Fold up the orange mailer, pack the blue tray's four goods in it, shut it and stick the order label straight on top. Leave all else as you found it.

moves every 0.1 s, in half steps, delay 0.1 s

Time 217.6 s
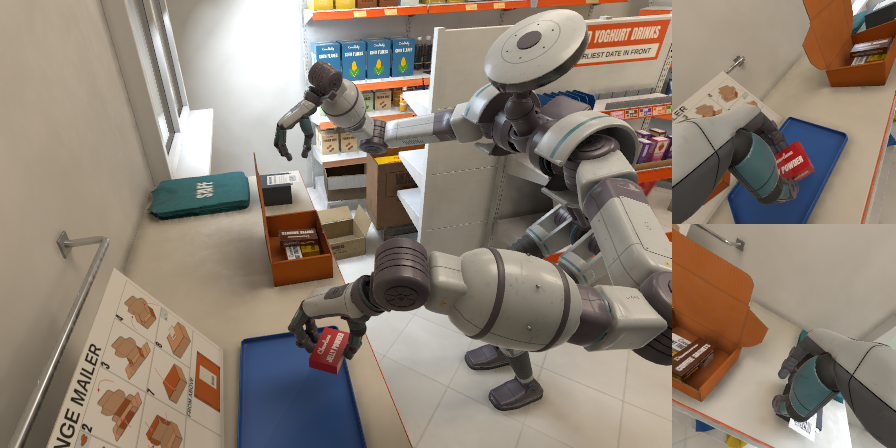C531 R464625566502600492403500478030t522533653i530583655m506583655e535644651 L493649389493600502594507466050t521480653i529409654m506409654e630624371

L475500624503478499500
L474500626502480501500e450506515
L474498626502480501500e441506519
L475498624500480500500e434508523
L474498624500480500500e424512530
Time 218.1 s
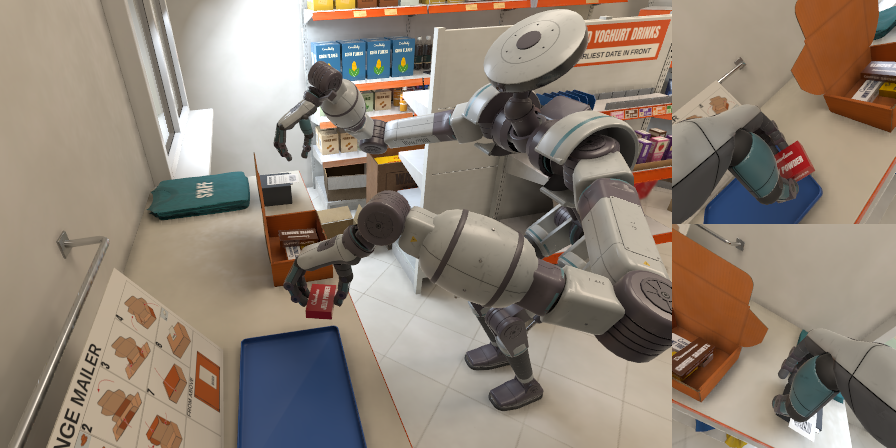C531 R464625566502600492403500478030t522533653i530583655m506583655e535644651 L487648421493600501599507487050t521480653i529409654m506409654e619625374

L474500626500478500500e416512538
L474500626500478500500e410512544
L474500626500478500500e404510552
L476500625500480500500e402510560
L474498624500480500500e401506566
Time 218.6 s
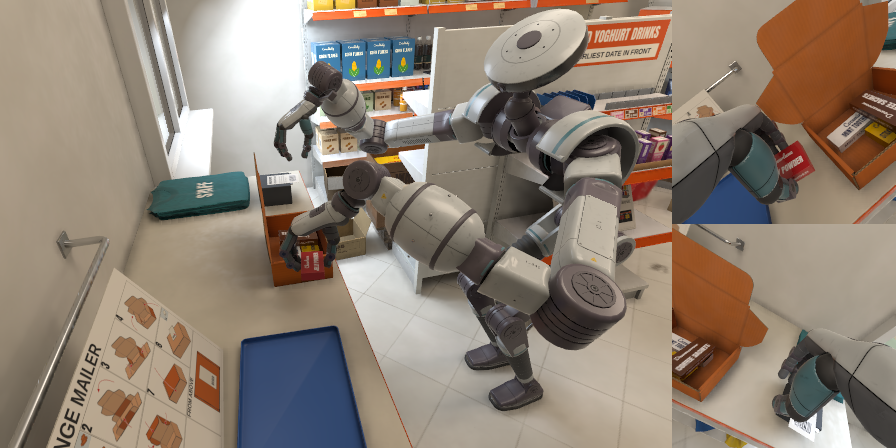C531 R464625566502600492403500478030t522533653i530583655m506583655e535644651 L481648452493600500600507506050t521480653i529409654m506409654e597628384

L474502617500482500500e406506569
L472506607499486502500e414506571
L470514593e430508563
L471514575500498500500e442504556
L482512545
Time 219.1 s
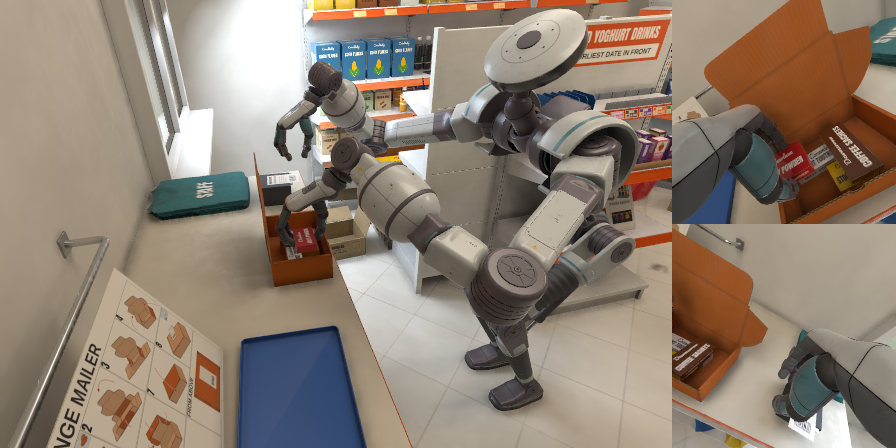C531 R464625566502600492403500478030t522533653i530583655m506583655e535644651 L474649481493600499598507519050t521480653i529409654m506409654e575630401

hold
hold
hold
hold
hold
